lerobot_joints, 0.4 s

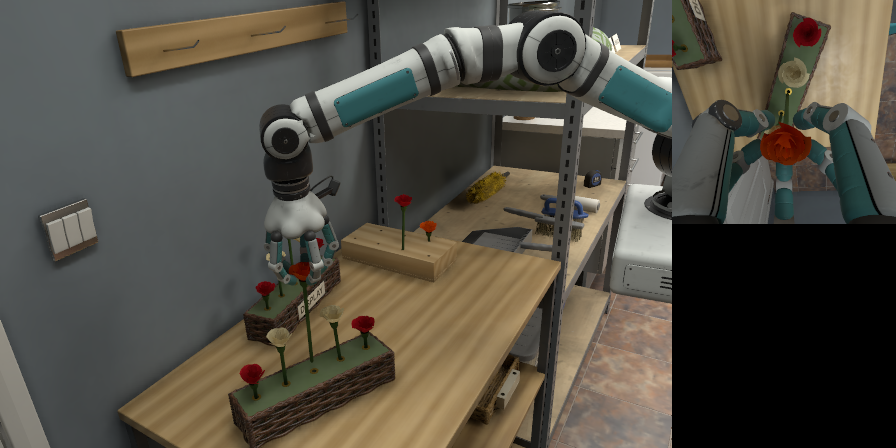R joints -36 51 57 -6 73 -76, 634 389 296, 4 -9 -99, -41 91 -10, 40, tips 0 -28 146, 27 -8 147, 16 23 147, -16 23 146, -27 -8 146. Torso joints 774. Base. Camera 144 1067 744, 48 -78 -40, -87 -49 -8
{"j1.pos": -36.1, "j2.pos": 50.7, "j3.pos": 57.0, "j4.pos": -6.0, "j5.pos": 73.4, "j6.pos": -76.1, "grip.pos": 26, "thumb_x.pos": 0.0, "thumb_y.pos": -28.0, "thumb_z.pos": 145.8, "index_x.pos": 26.7, "index_y.pos": -8.3, "index_z.pos": 146.6, "middle_x.pos": 16.3, "middle_y.pos": 23.2, "middle_z.pos": 146.7, "ring_x.pos": -16.5, "ring_y.pos": 22.9, "ring_z.pos": 146.1, "little_x.pos": -26.9, "little_y.pos": -8.3, "little_z.pos": 146.4, "t1.pos": 774.1, "forward.pos": 0.0, "left.pos": 0.0, "turn_left.pos": 0.0}

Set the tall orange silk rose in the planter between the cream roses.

{"j1.pos": -36.1, "j2.pos": 51.3, "j3.pos": 59.2, "j4.pos": -6.1, "j5.pos": 70.6, "j6.pos": -75.8, "grip.pos": 16, "thumb_x.pos": 0.0, "thumb_y.pos": -23.5, "thumb_z.pos": 144.1, "index_x.pos": 19.5, "index_y.pos": -4.9, "index_z.pos": 143.6, "middle_x.pos": 10.8, "middle_y.pos": 15.7, "middle_z.pos": 143.5, "ring_x.pos": -12.4, "ring_y.pos": 16.8, "ring_z.pos": 143.2, "little_x.pos": -19.0, "little_y.pos": -4.8, "little_z.pos": 142.8, "t1.pos": 774.1, "forward.pos": 0.0, "left.pos": 0.1, "turn_left.pos": 0.0}
